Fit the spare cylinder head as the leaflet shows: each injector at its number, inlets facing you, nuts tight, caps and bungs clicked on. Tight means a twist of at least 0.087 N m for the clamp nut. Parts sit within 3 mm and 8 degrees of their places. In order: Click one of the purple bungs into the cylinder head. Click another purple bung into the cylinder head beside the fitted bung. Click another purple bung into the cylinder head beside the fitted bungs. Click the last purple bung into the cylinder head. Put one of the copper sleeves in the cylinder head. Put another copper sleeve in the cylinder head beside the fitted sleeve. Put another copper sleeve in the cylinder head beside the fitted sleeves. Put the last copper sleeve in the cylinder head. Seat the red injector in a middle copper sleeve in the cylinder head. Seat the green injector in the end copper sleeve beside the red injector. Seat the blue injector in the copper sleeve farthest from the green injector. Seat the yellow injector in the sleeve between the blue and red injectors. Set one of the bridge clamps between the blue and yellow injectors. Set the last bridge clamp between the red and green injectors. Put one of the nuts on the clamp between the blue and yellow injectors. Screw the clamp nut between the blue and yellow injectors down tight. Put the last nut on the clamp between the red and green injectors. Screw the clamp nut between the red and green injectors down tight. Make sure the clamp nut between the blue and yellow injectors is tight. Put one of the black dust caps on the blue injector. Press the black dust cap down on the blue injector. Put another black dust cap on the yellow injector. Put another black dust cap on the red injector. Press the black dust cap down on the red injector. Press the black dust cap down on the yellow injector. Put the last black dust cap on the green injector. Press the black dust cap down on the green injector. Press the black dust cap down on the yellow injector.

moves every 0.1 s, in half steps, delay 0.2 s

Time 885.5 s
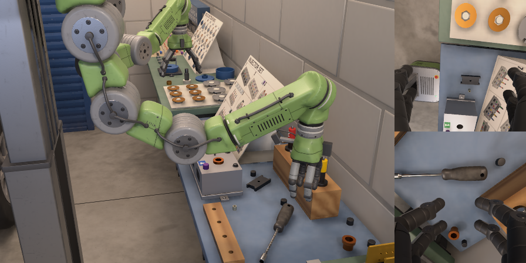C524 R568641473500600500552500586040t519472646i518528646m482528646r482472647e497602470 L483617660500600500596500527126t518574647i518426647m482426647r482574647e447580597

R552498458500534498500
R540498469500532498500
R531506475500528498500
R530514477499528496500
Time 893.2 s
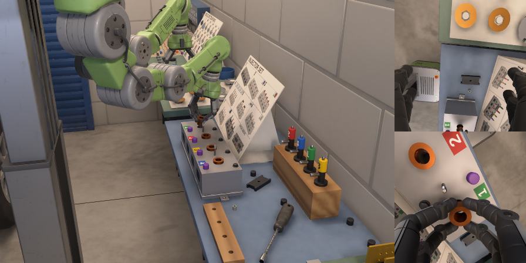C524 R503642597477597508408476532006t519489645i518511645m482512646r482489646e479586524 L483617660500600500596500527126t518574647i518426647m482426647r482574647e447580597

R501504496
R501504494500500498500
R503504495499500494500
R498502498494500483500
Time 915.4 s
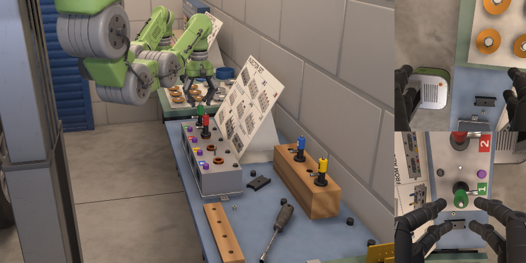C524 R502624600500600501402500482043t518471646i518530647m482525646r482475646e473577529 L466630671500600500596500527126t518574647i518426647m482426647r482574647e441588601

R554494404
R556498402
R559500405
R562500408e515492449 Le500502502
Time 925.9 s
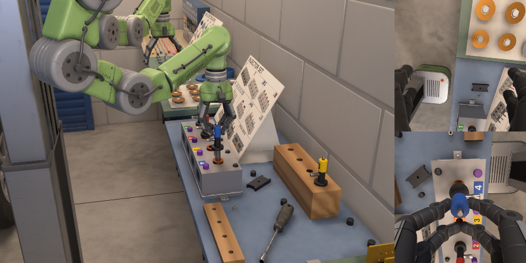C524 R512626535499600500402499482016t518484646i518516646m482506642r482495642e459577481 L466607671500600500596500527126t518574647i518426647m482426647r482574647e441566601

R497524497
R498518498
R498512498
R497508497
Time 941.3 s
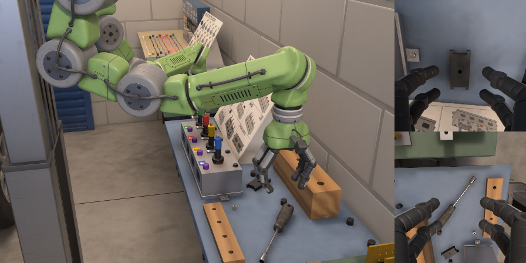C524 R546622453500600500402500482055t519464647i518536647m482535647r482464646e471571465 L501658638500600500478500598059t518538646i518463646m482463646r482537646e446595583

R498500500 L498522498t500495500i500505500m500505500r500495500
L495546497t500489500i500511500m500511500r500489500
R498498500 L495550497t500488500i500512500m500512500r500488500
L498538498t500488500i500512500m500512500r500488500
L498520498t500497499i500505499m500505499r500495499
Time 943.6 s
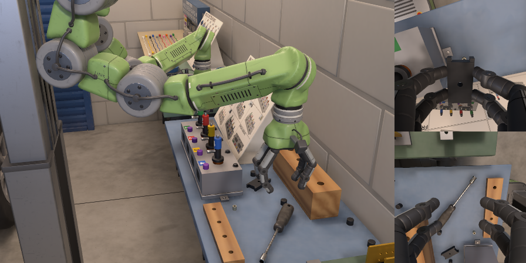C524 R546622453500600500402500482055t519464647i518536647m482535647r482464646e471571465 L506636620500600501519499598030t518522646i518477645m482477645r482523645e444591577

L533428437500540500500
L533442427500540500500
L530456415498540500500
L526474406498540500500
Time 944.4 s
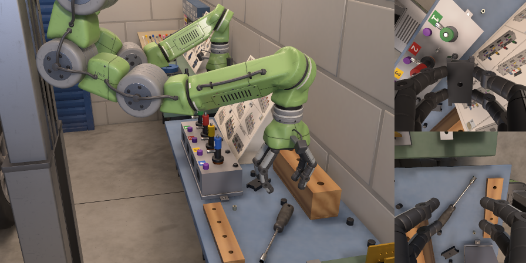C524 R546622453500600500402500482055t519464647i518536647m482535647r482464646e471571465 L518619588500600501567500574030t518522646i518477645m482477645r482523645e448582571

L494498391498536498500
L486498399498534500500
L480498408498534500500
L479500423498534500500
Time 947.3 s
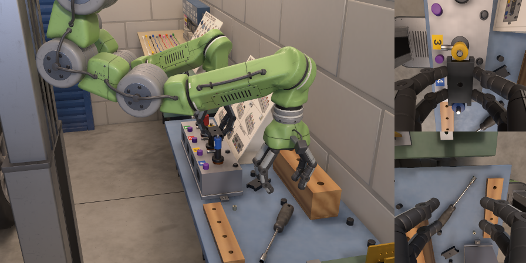C524 R546622453500600500402500482055t519464647i518536647m482535647r482464646e471571465 L512630541500600500598500518030t518522646i518477645m482477645r482523645e441586563

L498522500
L498518500
L496514501
L498512500
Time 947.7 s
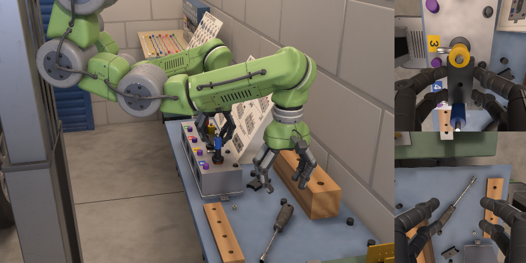C524 R546622453500600500402500482055t519464647i518536647m482535647r482464646e471571465 L512636541500600500598500518030t518522646i518477645m482477645r482523645e440589563

L498514500
L498514500
L496514501
L498512502
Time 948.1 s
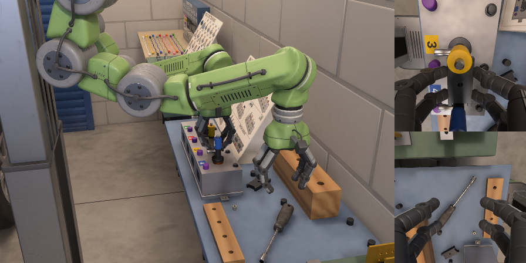C524 R546622453500600500402500482055t519464647i518536647m482535647r482464646e471571465 L512640541500600500598500518030t518522646i518477645m482477645r482523645e439591563

L498508500
L498504500
hold
hold
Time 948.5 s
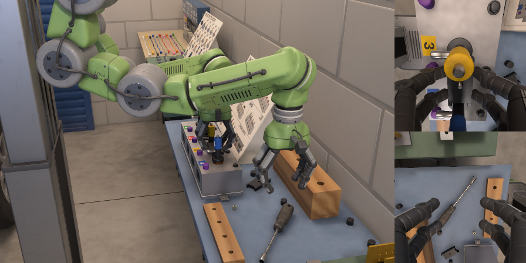C524 R546622453500600500402500482055t519464647i518536647m482535647r482464646e471571465 L512643541500600500598500518030t518522646i518477645m482477645r482523645e439591564

Rt500505500i500495500m500495500r500505500 L498502500t500487495i500520493m500520493r500481493
Lt500499500i500501500m500501500r500499500
Rt500505500i500495500m500495500r500505500 Lt500501500i500499500m500499500r500501500
Rt500503499i500495499m500495499r500505499 L498500502t500501500i500499500m500499500r500501500
Rt500511498i500485497m500485497r500515497 L497496503t500502500i500499500m500499500r500501500
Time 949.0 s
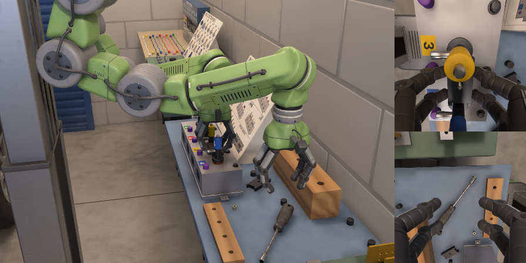C524 R546622453500600500402500482047t519468647i518532647m482532647r482468647e471571465 L512643541500600500598500518032t518524646i518476646m482476646r482524646e439591564

R499498504t500503500i500497500m500497500r500503500 L496488501t500502500i500498500m500498500r500502500
R498498521500504500500t500498501i500502501m500503501r500498501 L498472500t500509500i500491500m500491500r500509500
R497498540500512500500 L498456502t500510500i500490500m500490500r500511500
R496498564500520500500 L504434507i500492501m500492501r500509501
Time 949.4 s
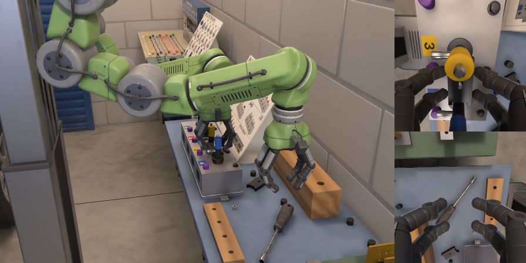C524 R546622453500600500402500482031t519476645i518523645m482522645r482477645e471571466 L512642541500600500598500518036t518526646i518474646m482474646r482526646e439591564

R495498587500524500500i500502500 L510420516500498500500r500504501
R496500601500528500500r500499500 L514428546t500501501
R497500605500530500500 L519448578500498500500
R497498607500530500500 L520472598
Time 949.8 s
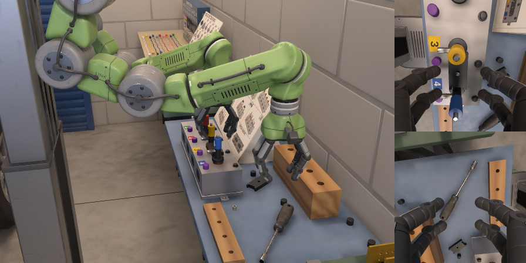C524 R546622466500600500400500495042t519470647i518529647m482529647r482471647e470573469 L513629543500600500598500519055t518535646i518464647m482465647r482536647e441586563

R497498607502530500500 L517490605502498502500
R497506605502528500500 L513498606502498502500
R496516601502526500500 L509498607502498500500
R497530589502528500500 L501498606
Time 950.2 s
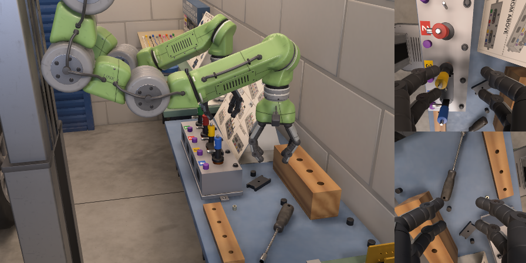C524 R546622489500600499401500517043t519470647i518529647m482530647r482471647e472575474 L517622562500600500598500520056t518536647i518464647m482464647r482536647e444582566

R497544577502530500500 L495500606502498500500
R496560566502532500500 L486500603
R497572562502532498500 L476498604502498500500
R499580560502532498500 L465498602
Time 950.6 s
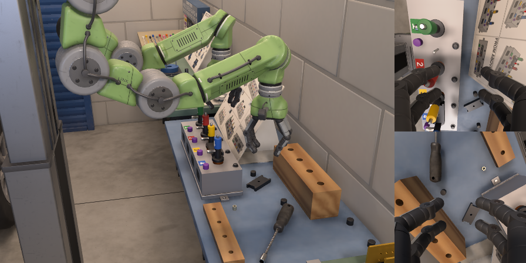C524 R545628508499600499407500537043t519470647i518529647m482530647r482471647e475579481 L518622585500600499598500521056t518536647i518464647m482464647r482536647e446580570

R499582560502530500500 L458500597502498500500
R498578558502528500500 L451500593
R498572554503526497500 L444498590
R497556542503520497500 L439498587502498502500
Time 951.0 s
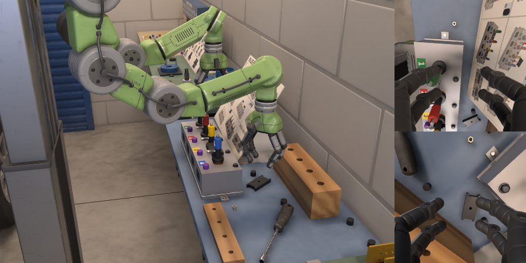C524 R545645522499600499418500558043t519470647i518529647m482530647r482471647e478584486 L512622606500600499597500523056t518536647i518464647m482464647r482536647e445579574

R498538527502514498500 L434498582
R499518513502508498500 L430498579502498500500
L427500576
R499500496 L424498574500498502500
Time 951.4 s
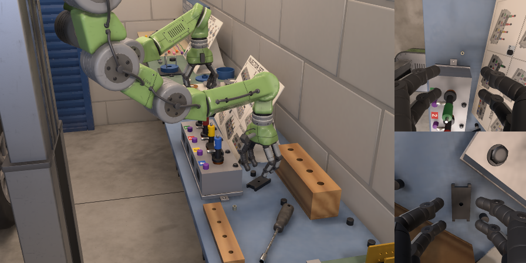C524 R545657532499600499428500569043t519470647i518529647m482530647r482471647e481586491 L500622626500600500597500524056t518536647i518464647m482464647r482536647e442578577

L422498573
L421498569502498502500
L420498565
L422498564502498502500
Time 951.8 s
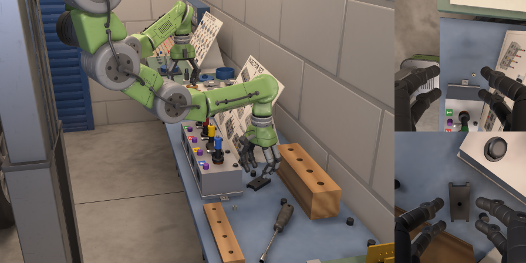C524 R545658532500600500429500570043t519470647i518529647m482530647r482471647e480586491 L484622642501600499597500525056t518536647i518464647m482464647r482536647e440576582

L429498559
L446498545502498502500
L464498531
L481498515
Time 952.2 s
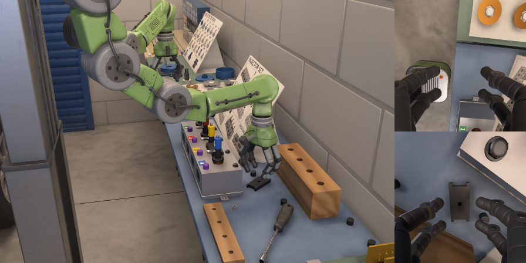C524 R545658532500600500429500570043t519470647i518529647m482530647r482471647e480586491 L468622657500600499597500526056t518536647i518464647m482464647r482536647e438575587

hold
L497498497500500500500
hold
hold
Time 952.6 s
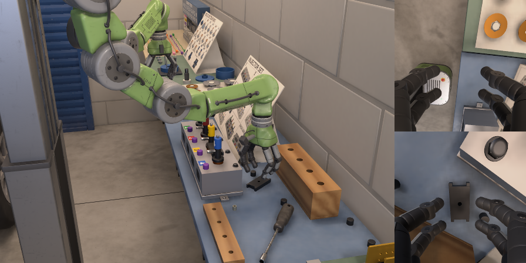C524 R545658532500600500429500570043t519470647i518529647m482530647r482471647e480586491 L463622661500600500596500527056t518536647i518464647m482464647r482536647e437575590

L500498498
hold
L499498496
R499498496 L501498496
hold
L499496496
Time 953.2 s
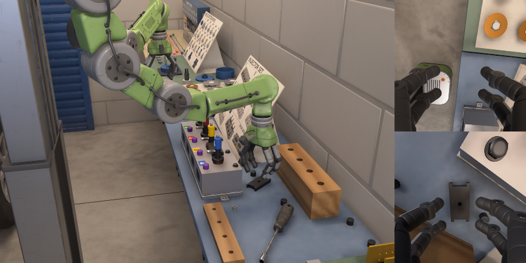C524 R545658532500600500429500570043t519470647i518529647m482530647r482471647e480586491 L463622661500600500596500527056t518536647i518464647m482464647r482536647e437575590

hold
hold
R498514498
R500528498
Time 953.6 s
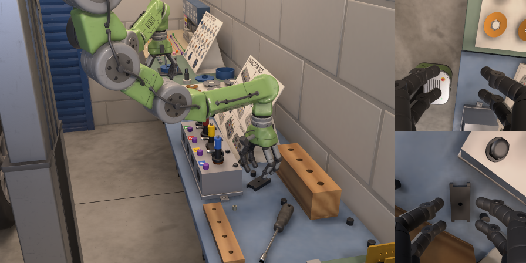C524 R545658532500600500429500570043t519470647i518529647m482530647r482471647e480586490 L463622661500600500596500527056t518536647i518464647m482464647r482536647e437575589

R499532496
R500528498
R498528498
R498524498
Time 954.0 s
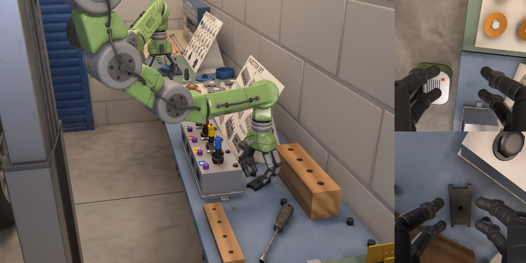C524 R545663532500600500429500570043t519470647i518529647m482530647r482471647e481587491 L463622661500600500596500527056t518536647i518464647m482464647r482536647e438575589

R498514498
hold
hold
hold
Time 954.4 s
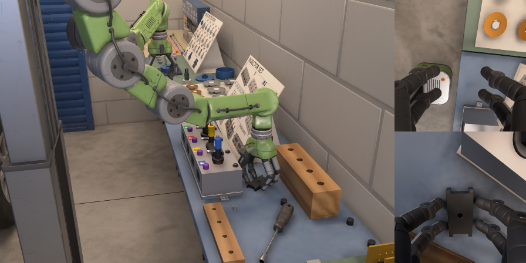C524 R545668532500600500429500570043t519470647i518529647m482530647r482471646e482587491 L463622661500600500596500527056t518536647i518464647m482464647r482536647e437575589

R499500496t500505500i500495500m500495500r500505500
hold
Rt500506500
Rt500505500i500495500m500495500r500505500
Rt500501500i500498500m500499500r500501500
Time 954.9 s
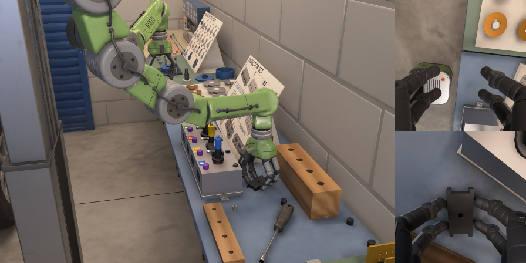C524 R545668532500600500429500570036t519474647i518526646m482527647r482474646e482587491 L463622661500600500596500527056t518536647i518464647m482464647r482536647e438575589

R498498498t500511496i500484495m500484495r500516495
R498484498t500521491i500470487m500470487r500529487
R498464500t500525488i500464483m500465483r500535483
R497452503502498500500t500523490i500466485m500467485r500533485
R491452506500494500500
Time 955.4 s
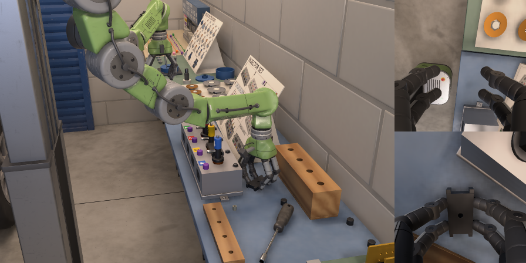C524 R545667532500600500429500570030t519477646i518524646m482524646r482477646e481587491 L463622661500600500596500527056t518536647i518464647m482464647r482536647e438575589

R490450510500490500500i500466484m500466484
R487446515500486500500
R482434520500482500500
R479418525500478500500
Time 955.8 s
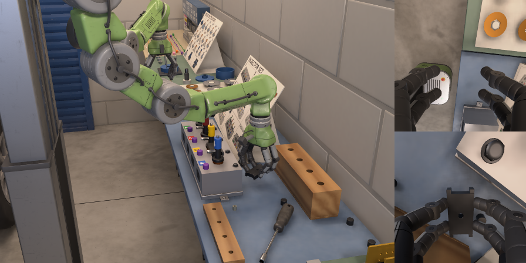C524 R544657533500600500426500567029t519478646i518524646m482523646r482478646e479587491 L463622661500600500596500527056t518536647i518464647m482464647r482536647e437575589

R478406530500476500500
R474404530498474502500
R472402531498474502500
R474402532500474502500
